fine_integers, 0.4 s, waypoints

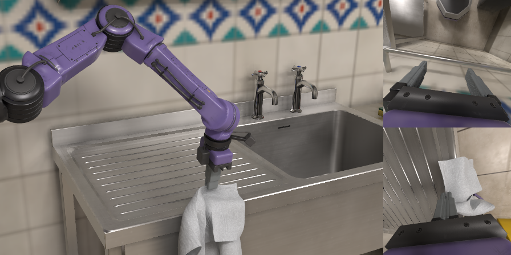R 56 -702 62, 22 -1 -98, -98 2 -22, 3. L 553 -5 350, 0 0 -100, 0 100 0, 94. Camera -1068 -110 683, 85 -40 -34, -43 -90 0
5572,-70216,6184,-20884,21251,-2430,255,55255,-546,35046,11,31411,13,9400

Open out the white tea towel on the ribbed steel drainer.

10224,-70267,5203,-22806,22819,1459,541,55227,-553,35053,4,31418,1,9400
